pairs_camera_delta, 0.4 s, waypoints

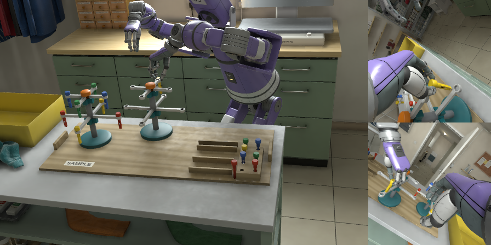R -225 -339 1969, 2 99 12, -19 12 -97, 46, tips 15 16 124, 24 77 125, 6 77 125, -10 40 66. L -110 -196 1860, -9 97 21, 85 18 -49, 13, tips 15 -34 124, 24 -64 125, 6 -62 125, -10 -43 56. Base. Camera 934, -9 -87 -48

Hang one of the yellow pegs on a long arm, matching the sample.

R: position x=+0 y=+0 z=+0 grip=+1 thumb thumb_x=+0 thumb_y=+0 thumb_z=+0 index index_x=+0 index_y=+0 index_z=+0 middle middle_x=+0 middle_y=+0 middle_z=+0 ring ring_x=+0 ring_y=+0 ring_z=+0 | L: position x=+17 y=-1 z=+7 rotation rx=+0.7 ry=-1.1 rz=+1.9 grip=-13 thumb thumb_x=+1 thumb_y=-10 thumb_z=-3 index index_x=-1 index_y=+7 index_z=-2 middle middle_x=+0 middle_y=+3 middle_z=-1 ring ring_x=+0 ring_y=+1 ring_z=+0 | base forward=+0 left=+0 turn_left=+0.0
